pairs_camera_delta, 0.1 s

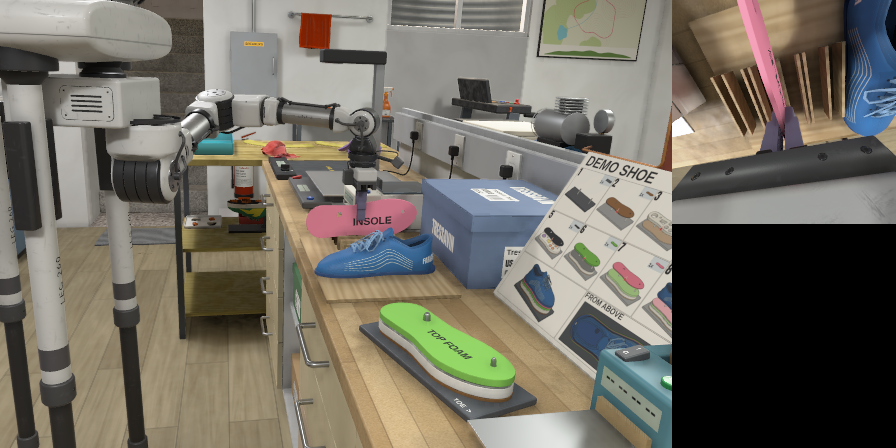R 59 -23 1387, -3 96 27, 17 27 -95, 5. Base. Camera 445, 4 -96 -27

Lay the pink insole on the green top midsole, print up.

position x=+6 y=-34 z=-23 rotation rx=-0.1 ry=+1.9 rz=+0.5 grip=-4 | base forward=+0 left=+0 turn_left=+0.0
